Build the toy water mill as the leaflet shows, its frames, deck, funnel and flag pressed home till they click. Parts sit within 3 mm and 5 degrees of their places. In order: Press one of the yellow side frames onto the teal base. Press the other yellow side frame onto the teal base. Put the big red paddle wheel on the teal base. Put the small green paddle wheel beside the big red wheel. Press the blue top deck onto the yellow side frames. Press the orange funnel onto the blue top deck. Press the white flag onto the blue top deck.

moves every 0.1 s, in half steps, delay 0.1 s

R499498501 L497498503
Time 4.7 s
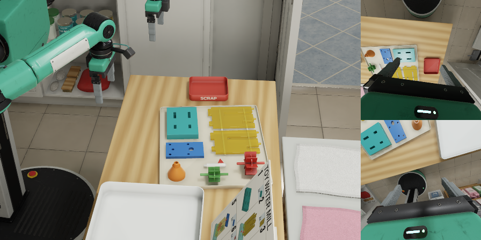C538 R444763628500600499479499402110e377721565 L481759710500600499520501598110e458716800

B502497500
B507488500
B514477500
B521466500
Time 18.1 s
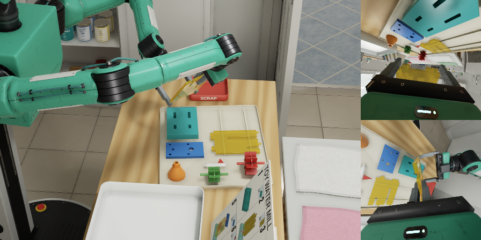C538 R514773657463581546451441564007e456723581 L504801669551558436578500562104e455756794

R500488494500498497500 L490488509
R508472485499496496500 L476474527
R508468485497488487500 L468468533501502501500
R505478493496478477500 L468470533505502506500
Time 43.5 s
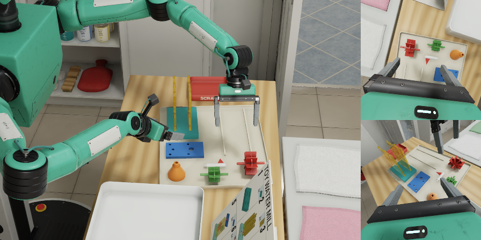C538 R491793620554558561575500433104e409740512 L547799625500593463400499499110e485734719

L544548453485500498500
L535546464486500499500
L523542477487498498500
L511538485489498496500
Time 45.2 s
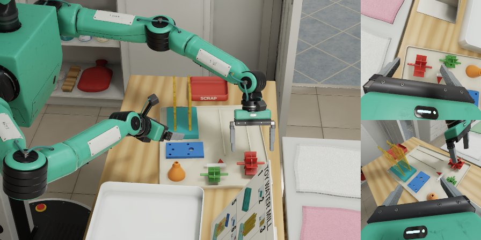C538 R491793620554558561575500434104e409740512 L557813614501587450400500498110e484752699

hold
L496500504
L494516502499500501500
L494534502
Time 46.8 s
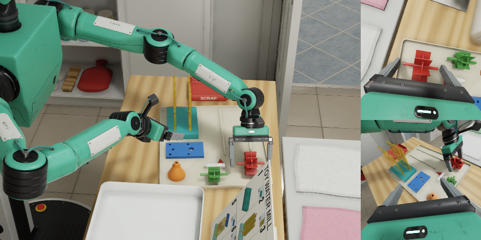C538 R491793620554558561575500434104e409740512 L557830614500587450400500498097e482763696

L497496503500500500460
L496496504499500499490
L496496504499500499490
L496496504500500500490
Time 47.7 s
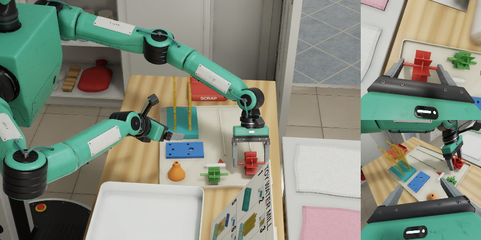C538 R491793620554558561575500434104e409740512 L557830614501587450400500498089e482763695

L494438505497500500500
L491412511492500499500e514452549
L481400517483500499500e521446575
L471392534479500500500e516446606
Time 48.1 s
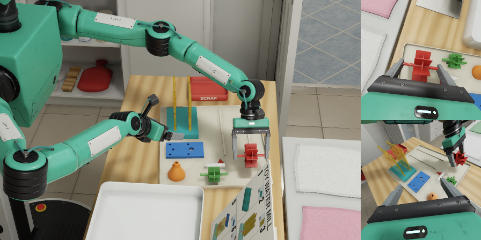C538 R491793620554558561575500434104e409740512 L556819614501585448400500498089e484756702

L457396548476502500500e508456624
L448406562476502500500e498468633
L442416570477502501500e488478631
L436424578477500501500e479482631
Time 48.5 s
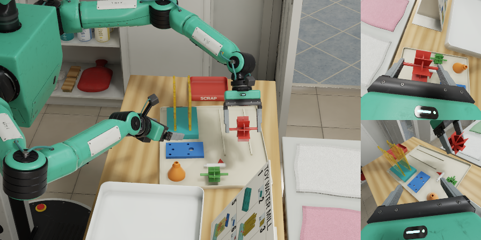C538 R491793620554558561575500434104e409740512 L549798623502576435400501498089e486745729

L431436582477500501500
L430444586479502500500
L428452588480502502500
L427458589480502502500
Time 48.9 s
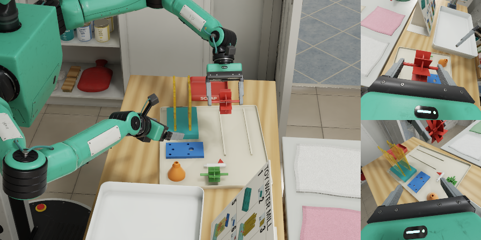C538 R491793620554558561575500434104e409740512 L533783643502564423400501498089e476742765

L426464592479502500500
L425472593479502500500
L425478590479502500500e422528601
L431488585479502500500e421530589
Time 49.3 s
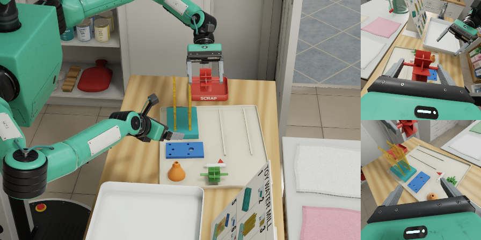C538 R491793620554558561575500434104e409739512 L518776662501551414400500498089e460747789

L439496576479500500500e423534573
L447508563476500500500e428538561
L457514551476502500500
L470524535479502500500
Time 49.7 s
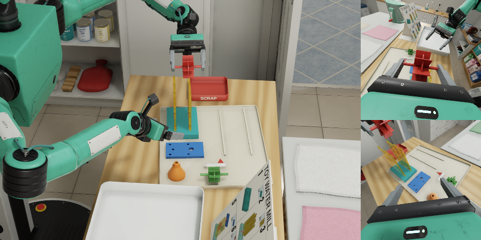C538 R491793620554558561575500434104e409740512 L505776678502536407400500498089e444754803

L483526520482500500500
L491518508489500499500
L496504501
R497498500501500499500
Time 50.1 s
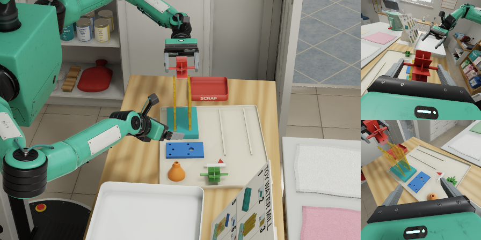C538 R491793620554558561575500434104e409739512 L503780682502526403400500498089e440758805

L497498500
hold
hold
hold
hold
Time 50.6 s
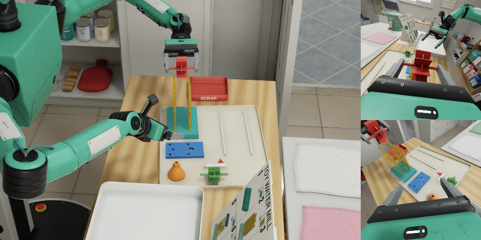C538 R491793621554557561575500434104e409740512 L502780682501526404400500499089e440758805

hold
L498498494
hold
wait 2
L496510493499498501500
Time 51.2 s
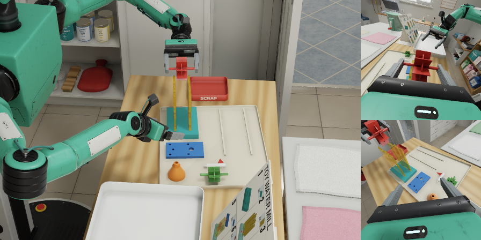C538 R491793620554557561575500434104e409740512 L502780681501526404400500499089e441758805

L497522487
L496530490
L497532497501498501500
L497528500
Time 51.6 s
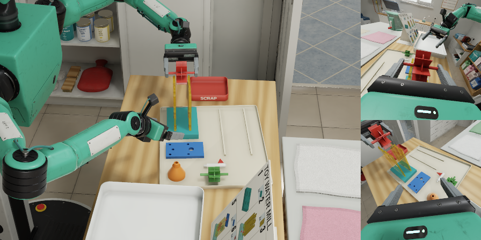C538 R491793620554557561575500434104e409740512 L502786679502526403400499498089e442760804

L497520500
L499510499
hold
hold
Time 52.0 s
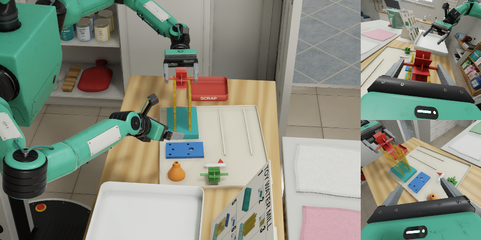C538 R491793621554557561575500434104e409740512 L502790679503526403400499497089e442762804

hold
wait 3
L498508504499500499500
L499518508500502497500
L498522507
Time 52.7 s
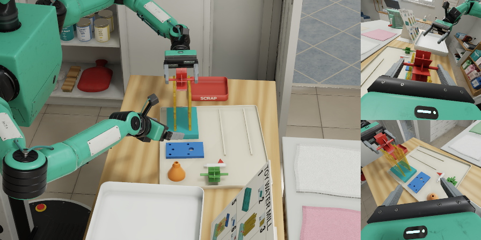C538 R491793620554557561575500434104e409740512 L502792680502526403400500497089e441763804

L499520501
L497520497
L497518497
L497510500
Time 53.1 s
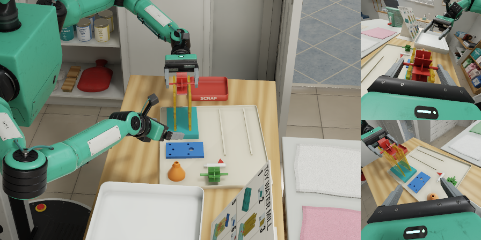C538 R491793620554557561575500434104e409740512 L502796680502526404400500498089e442764804

hold
hold
hold
L499520499
L499544499
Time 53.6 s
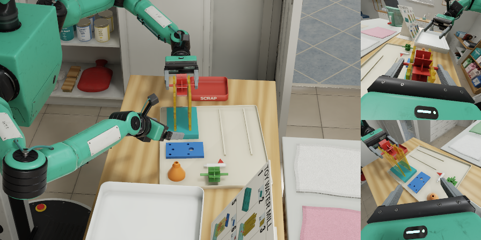C538 R491793620554557561575500434104e409740512 L502797680502526404400500498089e442765804

L497560500
L497568500
L499564501e508526488
L499552499e509518489
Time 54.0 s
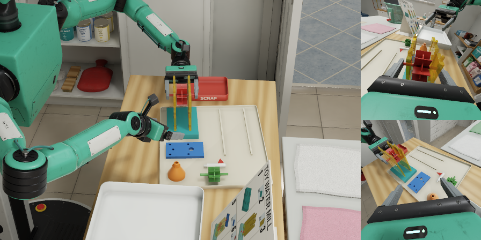C538 R491793620554557561575500434104e409740512 L502809680502526404400500498089e442770802

L499536499
L497524500
L499512501
hold
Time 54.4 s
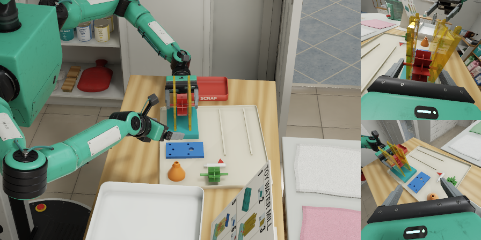C538 R491793620554557561575500434104e409740512 L502819680502526404400500498089e443774800

hold
hold
L496500498
L496502498
hold
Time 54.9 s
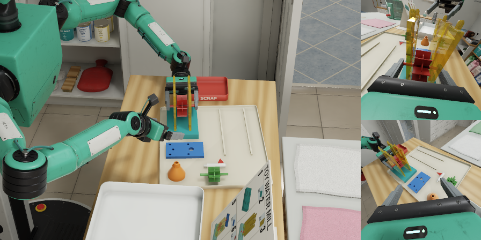C538 R491793620554557561575500434104e409740512 L502819680502526404400500498089e443774800

L497500500500500500517
hold
hold
hold
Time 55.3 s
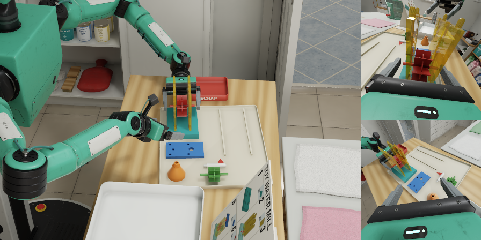C538 R491793620554557561575500434104e409740512 L502820680502526404400500498106e443774800

R499500499500502503506 L498496504
R506506498503510513500 L497486527
R516512494507518526500 L497476551
R526516490510528539500e530486519 L496472565
R535518488513538548500e537484523 L495470563
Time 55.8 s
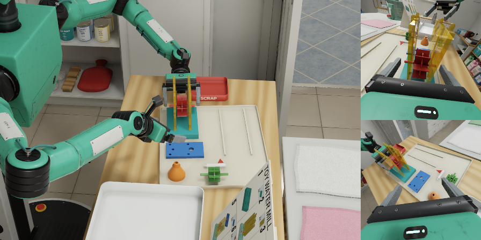C538 R494795619552563558567512427110e413739514 L502816687502526404400500498106e438770805

R541522485513546550500e546484534 L497466542
R546524483512550556500 L497466518
R549524480511554554500 L498476504
R552524481510560553500
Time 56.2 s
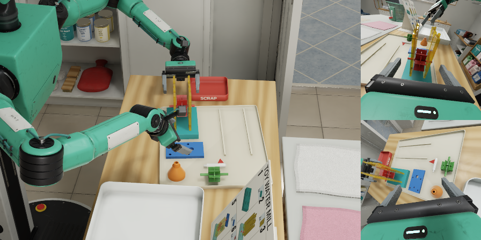C538 R502799617544575549535537414110e420736519 L502811695502526404400500498106e434767808

R549522480507562550500
R548522482504562547500e556488554
R545522481500564545500e555484559
R542522481497566542500e553486563
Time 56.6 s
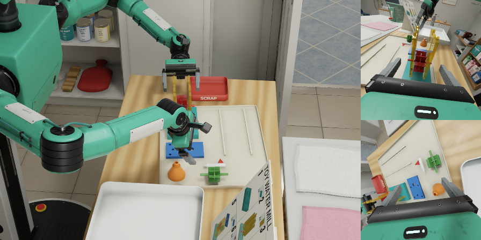C538 R513805613532588536477544413110e431734529 L502810695502526404400500498106e434766808

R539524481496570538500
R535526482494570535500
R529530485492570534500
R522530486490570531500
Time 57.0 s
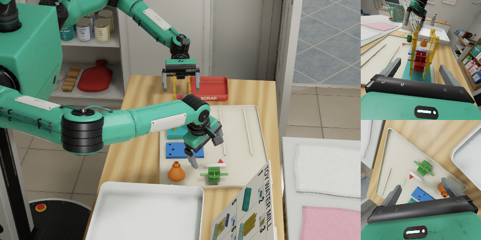C538 R523811609516597518422524443110e444732546 L502810695502526404400500498106e434767808

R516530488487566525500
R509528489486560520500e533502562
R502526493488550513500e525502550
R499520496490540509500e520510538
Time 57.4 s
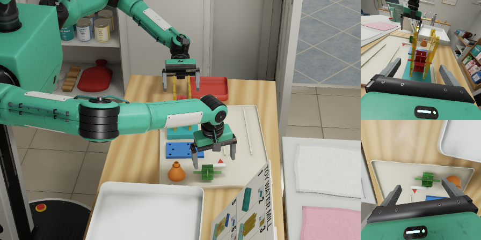C538 R527817607504600506402505480110e449733555 L502810695502526404400500498106e434766808

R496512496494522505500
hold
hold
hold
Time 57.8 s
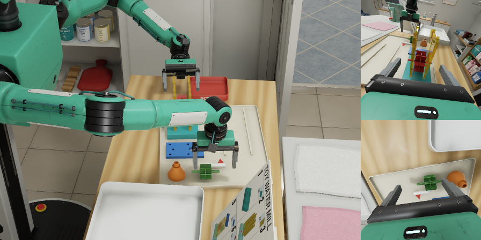C538 R527820606500600500400500499110e452734559 L502810695502526404400500498106e434766808

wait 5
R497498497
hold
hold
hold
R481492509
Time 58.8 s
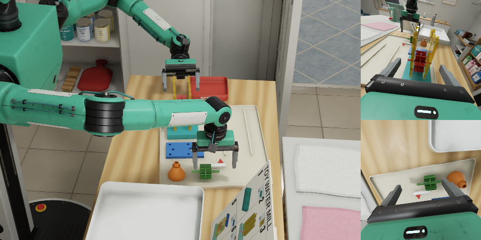C538 R527820606500600500400500499110e451734559 L502810695502526404400500498106e434766808

R465486518500502500500
R462490520500504500500
R469498517
R483502507
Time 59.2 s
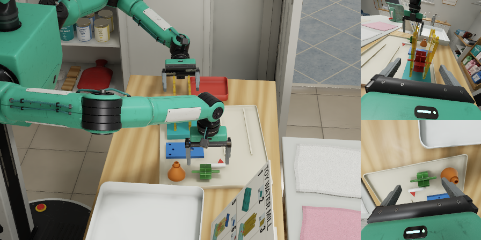C538 R520819610500600500400500500110e450730558 L502810696502526404400500498106e434766808

R493500501
hold
hold
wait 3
R497520500
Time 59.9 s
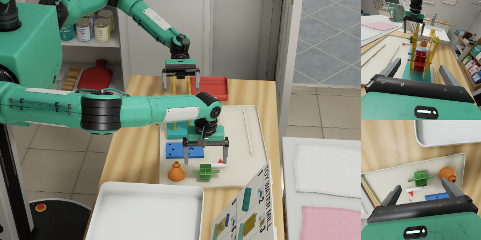C538 R520819611500600500400500500110e450730557 L502810695502526404400500498106e434766808

R499540501
R499550501
R499544499
R497534497500500500500
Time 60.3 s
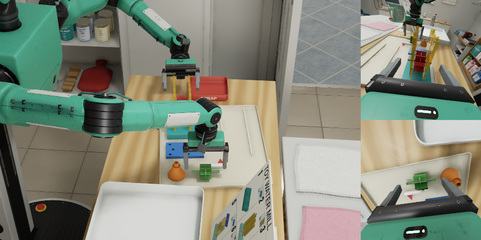C538 R520828611500600500400500500110e452736559 L502810695502526404400500498106e434766808

R496524498
R497512500
hold
R497500500
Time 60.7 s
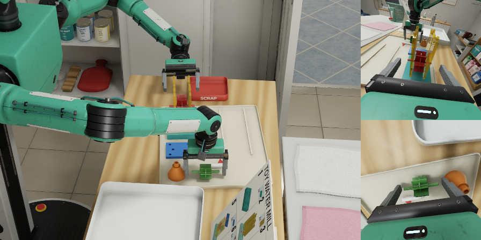C538 R520832611500600500400500501110e452738559 L502810695502526404400500498106e434766808

R497500500500500500460
R497498500500500500460
R497498500501500499460
R497498497501500499490e502496506
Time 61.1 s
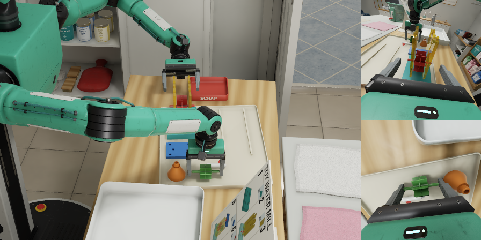C538 R520832611499600500400499500089e452738559 L502810695502526404400500498106e434766808

R497498497500500500490e504496510
R499498499499500499490e502502506
hold
R499498499500500500500
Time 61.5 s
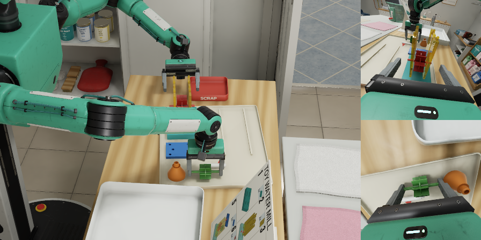C538 R520832611500600500400500500089e452737560 L502810696502526404400500498106e434766808

hold
hold
hold
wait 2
R496470498
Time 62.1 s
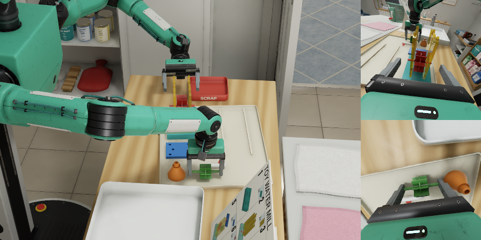C538 R520832611500600500400500500089e452737560 L502810695502526404400500498106e434766808

R496442501
R493420514
R488412529
R484408551
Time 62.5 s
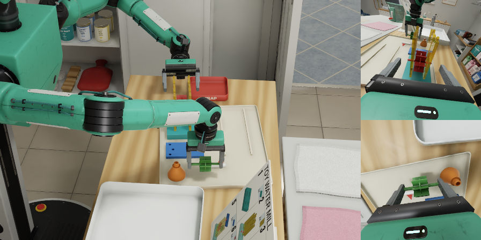C538 R519822612500600500400500500089e451732559 L502810695502526404400500498106e434766808

R479412567501498501500
R475416581e503452543
R474422582
R473428588500498500500
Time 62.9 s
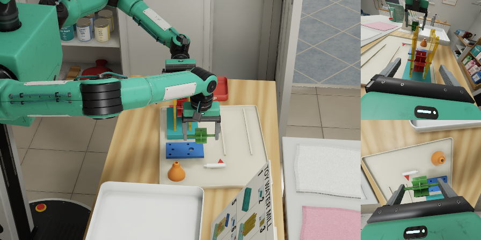C538 R516803626500600500400500500089e450721564 L502810695502526404400500498106e434766808

R472434589
R472440592
R470444593501498499500
R471454587e503478561
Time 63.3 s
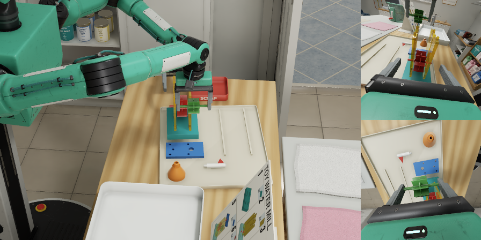C538 R509788648500600500400500499089e451711579 L502810695502526404400500498106e434766808

R474462582e503482564
R477480571
R481496560
R485514543500498500500
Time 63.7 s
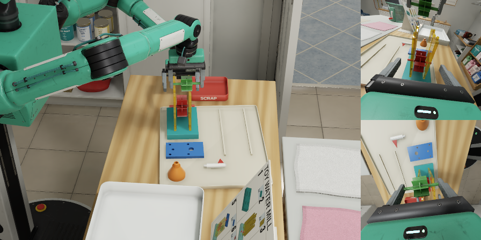C538 R505782664500600500400500498089e452708588 L502810696502526403400500498106e434766808

R490524525 L497498497
R494518508
hold
hold
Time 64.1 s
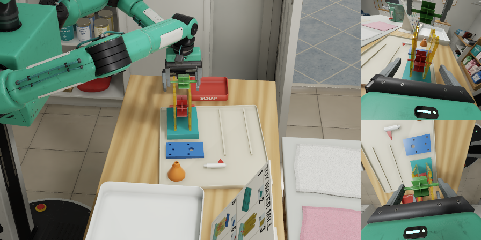C538 R503786670500600499400500497089e453710593 L502810695502526404400500498106e434766808

hold
hold
hold
hold
R491516502501502501500
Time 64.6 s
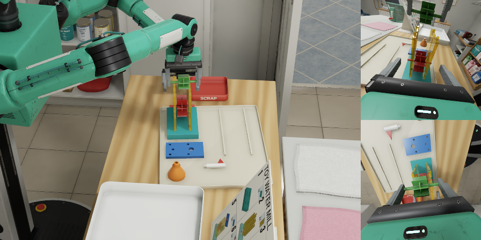C538 R503786670500600499400500497089e453710593 L502810695502526404400500498106e434766808

R488534505
R490542504501502501500
R494540500
R496536498
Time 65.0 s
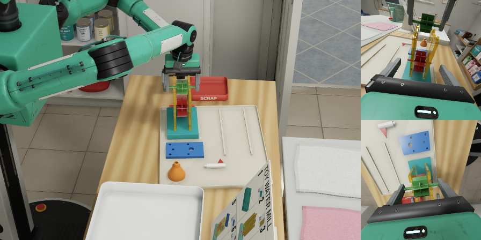C538 R501793671499600500400499499089e454713593 L502810695502526404400500498106e434766808

R496532498
R497534500
R499538499e508520512
R499534499
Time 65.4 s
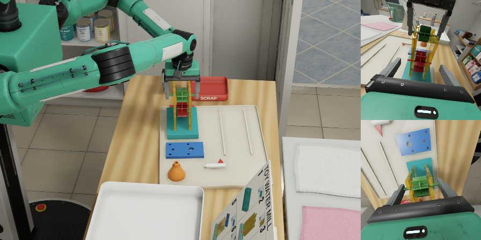C538 R501801671499600500400499498089e456717594 L502810695502526404400500498106e434766808

R497522497
R496510498
hold
hold
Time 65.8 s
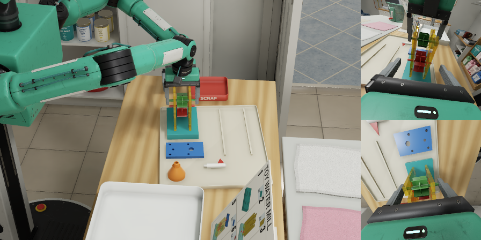C538 R501805671499600500400499499089e456719595 L502810695502526404400500498106e434766808

hold
R499500499499500501517
hold
hold
hold
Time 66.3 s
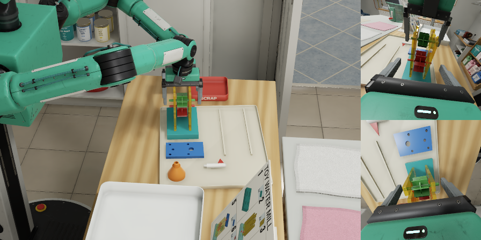C538 R501806671499600500400499499106e456720595 L502810695502526404400500498106e434766808

R496492498
R496470498
R497442497
R497416497501498499500
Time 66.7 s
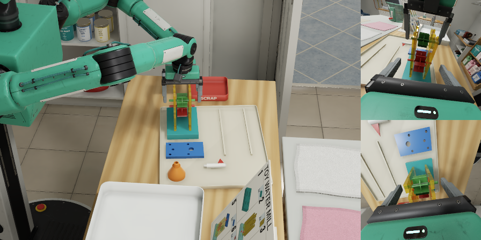C538 R501802671498600500400498499106e456718595 L502810695502526404400500498106e434766808

R496408498501494499500
R496420496500480500500
R497438487500462500486
R497446473500442500500e493488477
